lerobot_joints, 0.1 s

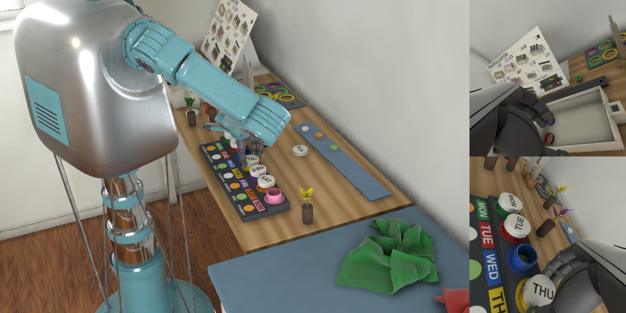R joints 35 60 -83 123 2 -56 75, 337 -212 60, 0 0 -100, 98 22 0, 44, tips 15 17 124, 21 76 125, 4 76 125. L joints 19 57 -8 112 45 -77 28, 472 400 243, 0 0 -100, -100 -8 0, 47, tips 15 -16 125, 21 -78 126, 4 -78 126. Torso joints 413. Base. Camera -688 -1311 983, 56 64 -52, 72 -69 -8
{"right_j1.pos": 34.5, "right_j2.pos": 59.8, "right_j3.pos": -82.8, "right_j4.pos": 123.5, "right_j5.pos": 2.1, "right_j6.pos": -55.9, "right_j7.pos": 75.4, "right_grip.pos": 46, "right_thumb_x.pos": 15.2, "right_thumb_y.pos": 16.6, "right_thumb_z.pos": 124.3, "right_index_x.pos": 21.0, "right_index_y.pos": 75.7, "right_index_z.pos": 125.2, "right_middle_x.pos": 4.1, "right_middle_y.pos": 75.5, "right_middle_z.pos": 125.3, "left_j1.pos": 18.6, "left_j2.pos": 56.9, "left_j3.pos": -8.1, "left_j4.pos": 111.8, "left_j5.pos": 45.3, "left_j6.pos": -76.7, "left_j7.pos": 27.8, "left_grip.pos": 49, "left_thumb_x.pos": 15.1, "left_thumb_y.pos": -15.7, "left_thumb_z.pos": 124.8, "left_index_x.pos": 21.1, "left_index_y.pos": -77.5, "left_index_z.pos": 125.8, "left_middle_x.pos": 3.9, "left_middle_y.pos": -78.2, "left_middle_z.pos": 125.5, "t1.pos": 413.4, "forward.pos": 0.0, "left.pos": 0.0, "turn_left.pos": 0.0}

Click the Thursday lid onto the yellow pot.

{"right_j1.pos": 34.6, "right_j2.pos": 59.8, "right_j3.pos": -82.7, "right_j4.pos": 123.6, "right_j5.pos": 2.2, "right_j6.pos": -55.9, "right_j7.pos": 75.3, "right_grip.pos": 47, "right_thumb_x.pos": 15.2, "right_thumb_y.pos": 15.8, "right_thumb_z.pos": 124.3, "right_index_x.pos": 21.2, "right_index_y.pos": 76.4, "right_index_z.pos": 125.1, "right_middle_x.pos": 4.1, "right_middle_y.pos": 76.4, "right_middle_z.pos": 125.2, "left_j1.pos": 18.6, "left_j2.pos": 56.9, "left_j3.pos": -8.1, "left_j4.pos": 111.8, "left_j5.pos": 45.3, "left_j6.pos": -76.7, "left_j7.pos": 27.8, "left_grip.pos": 49, "left_thumb_x.pos": 15.4, "left_thumb_y.pos": -15.0, "left_thumb_z.pos": 124.8, "left_index_x.pos": 21.1, "left_index_y.pos": -77.3, "left_index_z.pos": 125.8, "left_middle_x.pos": 4.0, "left_middle_y.pos": -77.8, "left_middle_z.pos": 125.5, "t1.pos": 413.4, "forward.pos": -0.1, "left.pos": -0.1, "turn_left.pos": 0.0}
